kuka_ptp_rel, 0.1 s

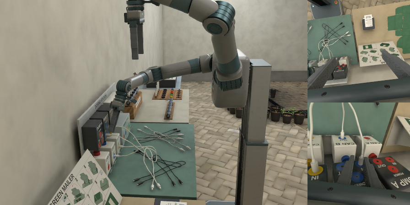R joints 79 4 -85 74 72 -64 74, 709 174 227, 25 39 -89, 1 91 41, 25. L joints -12 135 28 75 132 -109 9, 480 512 712, 0 0 -100, 0 100 0, 128. Torso joints 826. Base. Camera 288 1671 887, 11 -94 -31, -99 -11 -3

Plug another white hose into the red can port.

R: PTP_REL {A1 0.05, A2 2.96, A3 0.15, A4 4.03, A5 -0.16, A6 -0.94, A7 0.47}
L: PTP_REL {A1 -0.04, A2 -0.02, A3 -0.01, A4 -0.07, A5 -0.03, A6 0.00, A7 -0.07}
